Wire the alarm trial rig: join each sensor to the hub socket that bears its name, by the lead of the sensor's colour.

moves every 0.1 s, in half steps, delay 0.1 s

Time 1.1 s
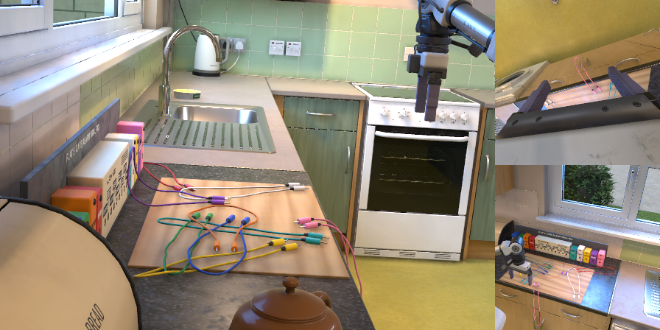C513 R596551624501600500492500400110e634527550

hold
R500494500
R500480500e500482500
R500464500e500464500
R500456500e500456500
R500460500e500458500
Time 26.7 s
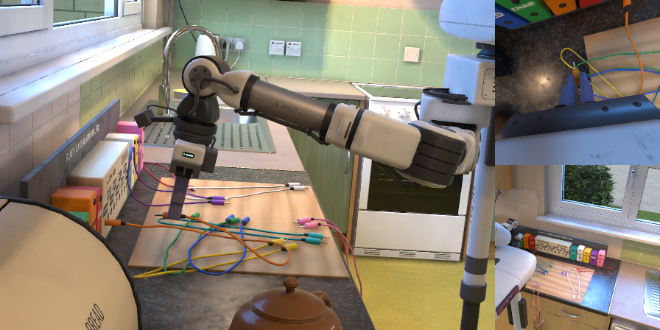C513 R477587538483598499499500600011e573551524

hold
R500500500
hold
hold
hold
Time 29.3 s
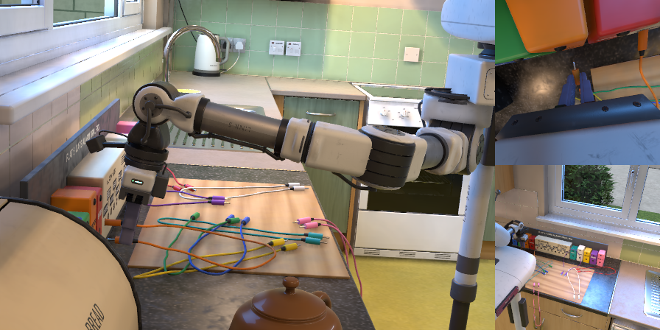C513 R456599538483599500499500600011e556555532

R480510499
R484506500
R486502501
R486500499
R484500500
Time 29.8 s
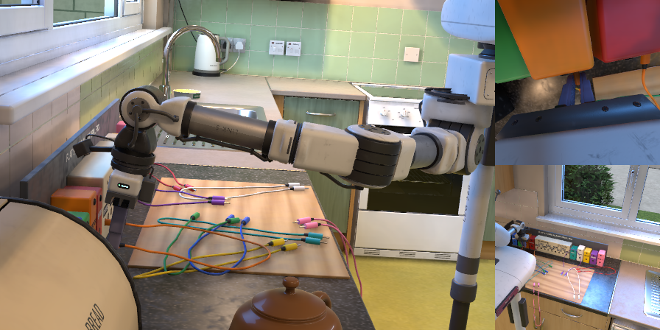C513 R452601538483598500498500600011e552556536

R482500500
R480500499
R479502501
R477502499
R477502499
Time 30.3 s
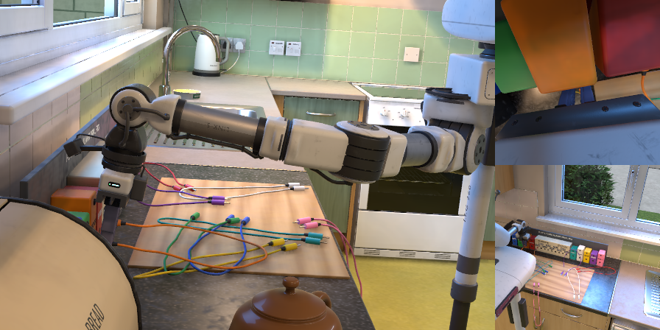C513 R449601538484599500499500600011e547555539

R482502500
R480502499
hold
R482502500
hold
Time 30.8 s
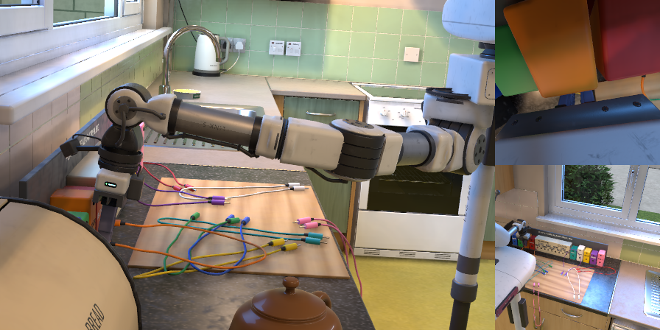C513 R448601538486599500499500600011e546555541

R484502500
R492502501
R500502500
R502502501
hold
hold
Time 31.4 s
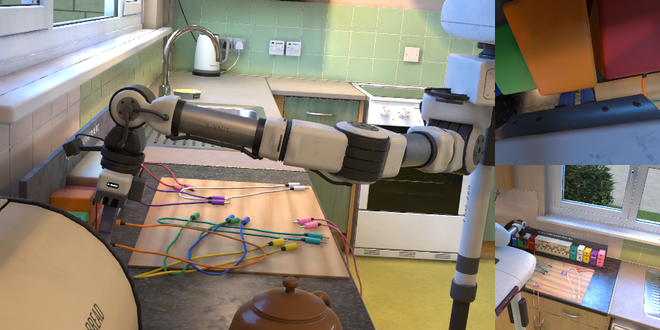C513 R448601538483598499498501600011e548555539

R502500501502500501510
R502500501503500500509
R502500501501500498500
hold
hold
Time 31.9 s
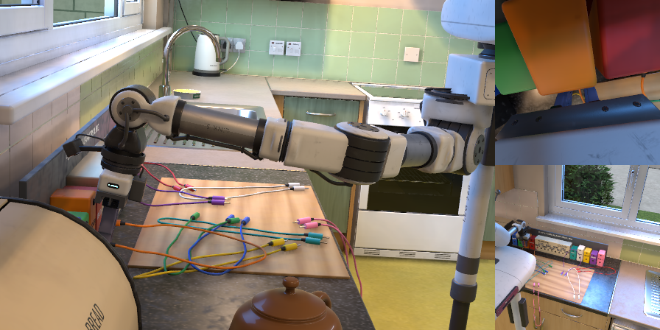C513 R448601538483599500498500600020e548555539

hold
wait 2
R503494500
R510486500
R524474502
R537466505500504500500
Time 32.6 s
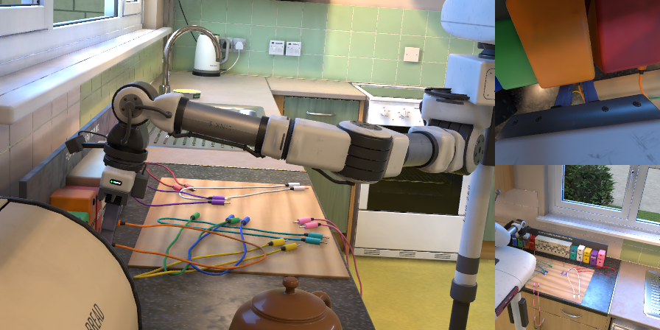C513 R450599538483599500498500600020e549554538

R546466523500518500500
R546474545500532500500
R539486572500550500500
R533498589500566500500
R531502598501572498500
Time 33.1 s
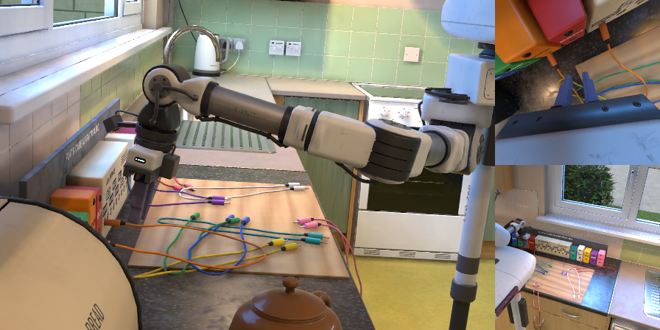C513 R461592549483598505527500596020e558552532

R531502601500574497500
R530502602498574499500e486518507
R528502601500574500500e481520510
R528502601501574498500e477512515
R528502601501574498503
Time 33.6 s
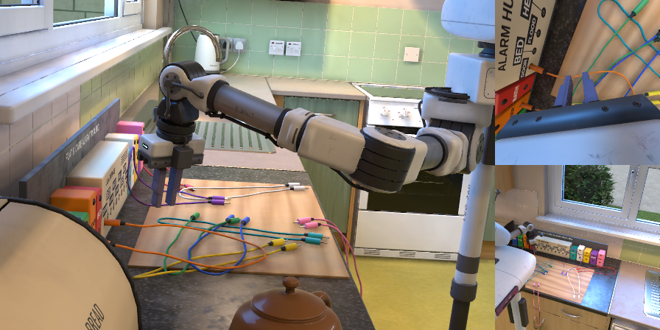C513 R469593576490599514583501556020e556556532

R531502601501572498500
R529502599500572500500
R529504597500570500500
R527508590500566500500
R521520569500550500500
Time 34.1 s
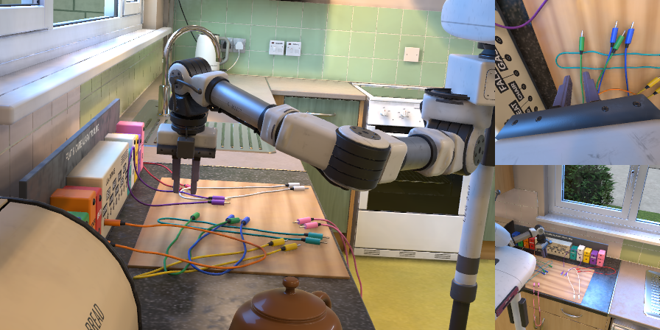C513 R477593603501599517600500493023e548557539

R513530547500532500500
R506528524501514498500
R502522510501504498500
R500512503
R500506500
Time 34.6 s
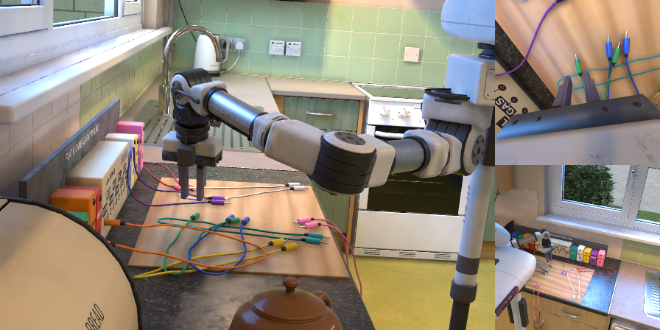C513 R480600612505598517596500472023e543561543

R500502500
hold
R500500500
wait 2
R502504501506500499500
R502510504514500496500
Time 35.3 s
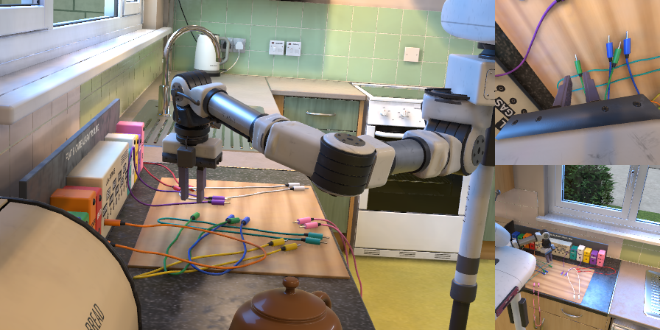C513 R480600612505598517596500472023e543561543

R505518507525500492500
R507524511533500491500
R507528511533500491500
R504528508526498493500
R502524504515498494500
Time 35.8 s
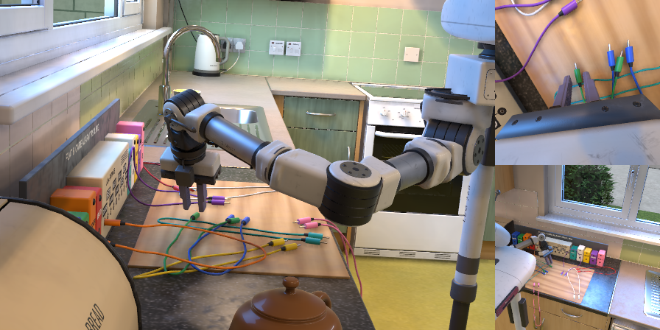C513 R482606614512590541596500472023e547572541

R502520501
R502516501
R500512500500500500478
hold
hold
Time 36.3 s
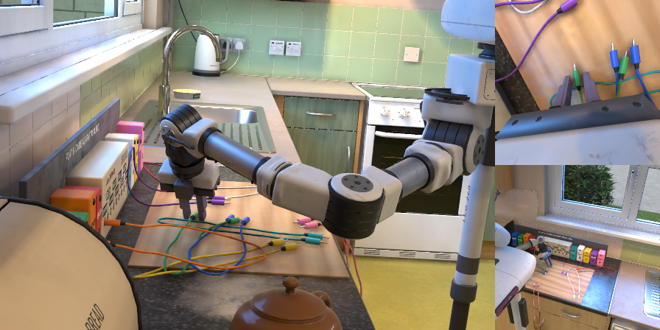C513 R482610615513588545596500473023e548578540

hold
hold
hold
hold
hold
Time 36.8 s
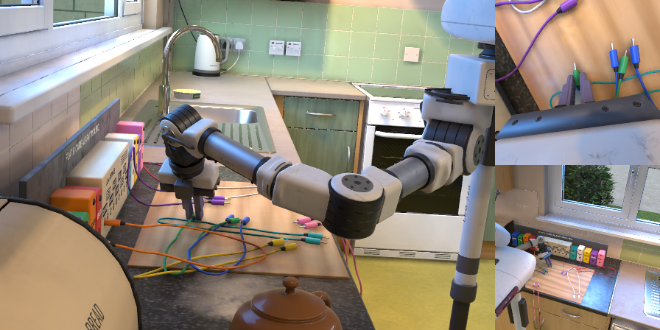C513 R482610614513588545596500473011e548578540

R500492500
R500480503
R504464511
R508454522
R511456543
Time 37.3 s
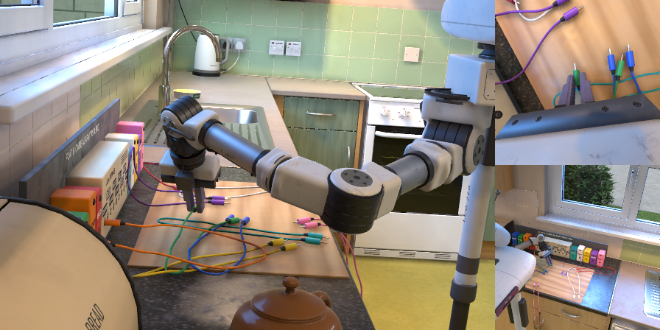C513 R482605616513588545596500473011e547576540

R516464560
R515472554502494501500
R511478530502484501500
R501484477503470500500
R489490429501456498500
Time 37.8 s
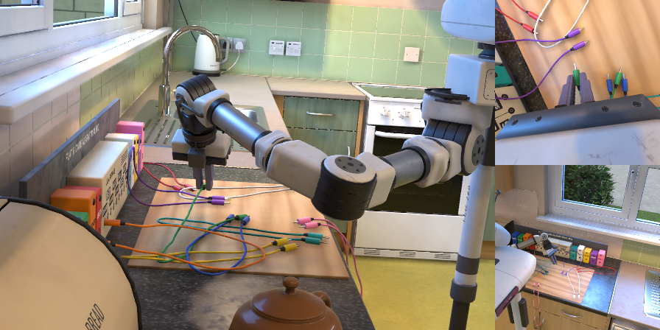C513 R486596627509588546598500481011e544571543

R482494399500448500500e566510448
R479496387500444500500e569508451
R479496381500442500500
R477496380500442500500
R479496381500444500500
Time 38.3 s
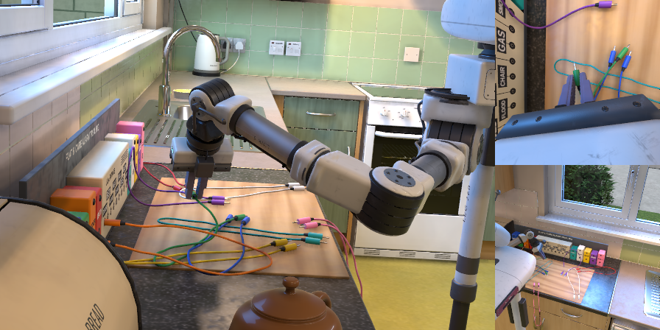C513 R480595598486588545595500531011e561572530

R479496381500444500500
R479496381499442502500
R479496381499442502500
R478494383500442500500
R478494383500442500500
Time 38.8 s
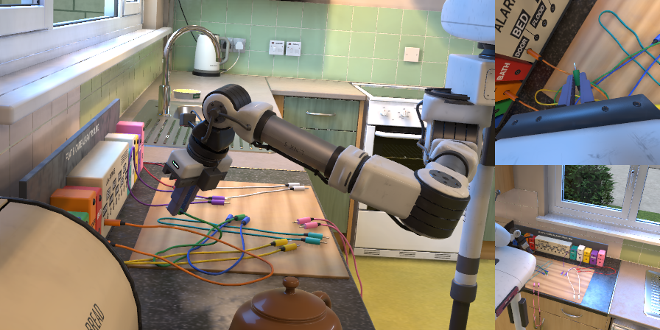C513 R474594566465588531566500575011e576570523

R479496381498442499500
R479496381498444499500
R478496383499444502500
R475498392499446502500
R469506412499456502500
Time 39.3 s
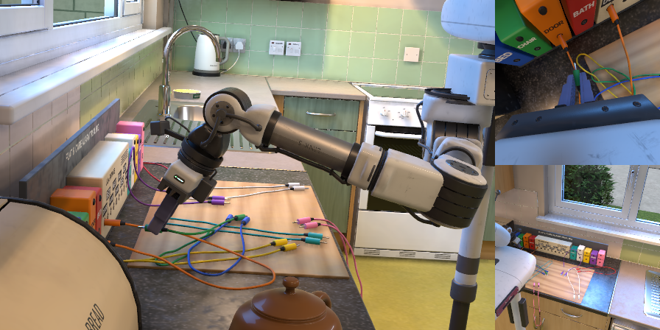C513 R468593535454588509518500598011e582565520

R460512438499470502500
R454518467500484500500
R456516490
R467512499
R479506501
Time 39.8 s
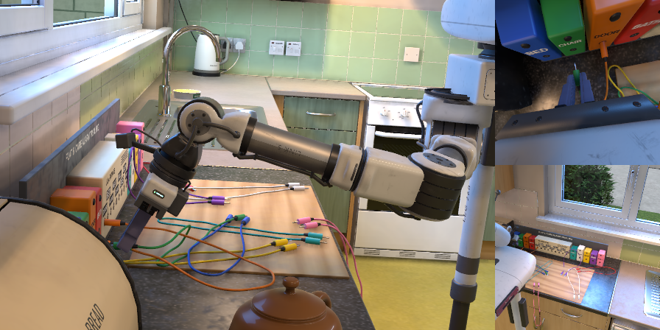C513 R457596523453588500499499600011e574563523

R489502501
hold
hold
hold
hold
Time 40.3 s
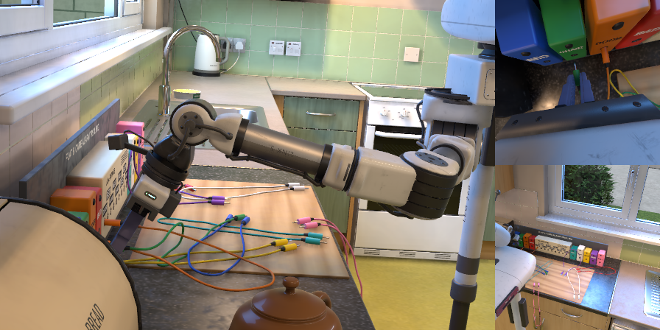C513 R455597523453588500499500600011e571563524

R499502502
R496506502499500502500
R492512501
R489514501500500503500
R489514501
R487510500
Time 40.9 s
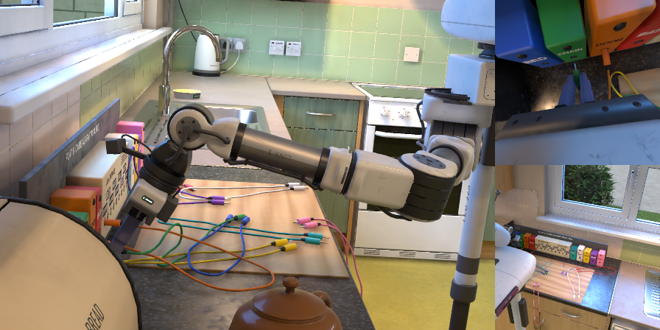C513 R454599523452588500499500600011e571564524

R487506500499500502500
R486504499
R486502499
R484500500
R484500500
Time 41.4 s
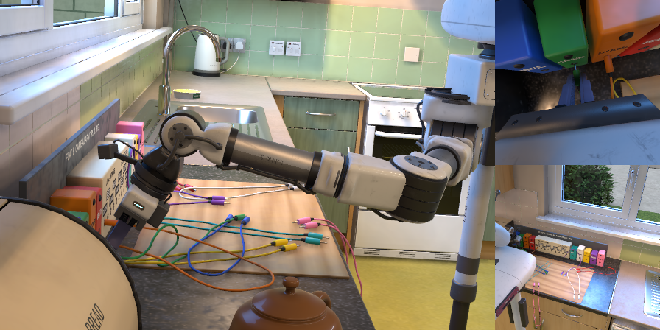C513 R450601523451587499499500600011e568565526

R482500500
R479500501
R477500499
R477500499
R480500499
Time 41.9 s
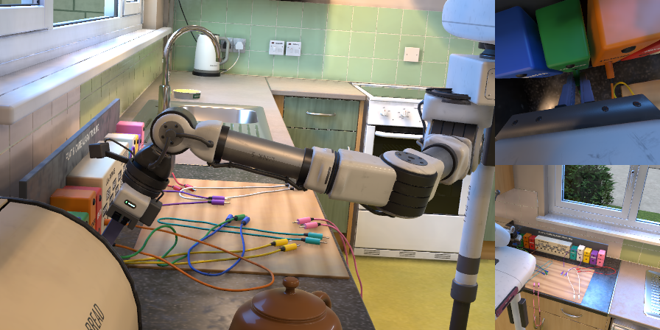C513 R448600523453588500499500600011e564564528

hold
R482500500
hold
hold
R492500501
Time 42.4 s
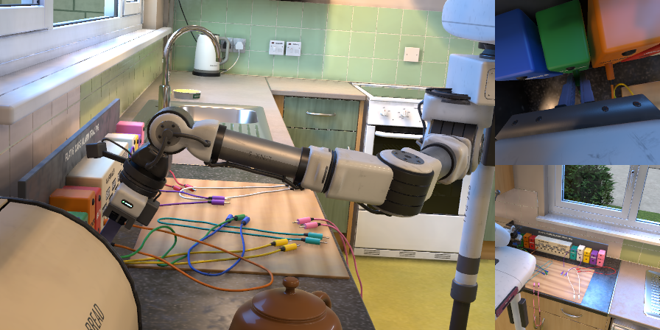C513 R447600523453588500499500600011e563564528

R500500500
R502500501
hold
hold
R502500501500500500510
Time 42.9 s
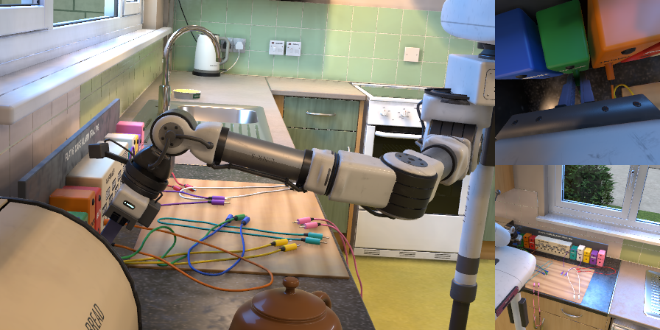C513 R447601523451587499499500600011e565565527

R502500501500500500509
hold
hold
hold
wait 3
R503492500e503504500
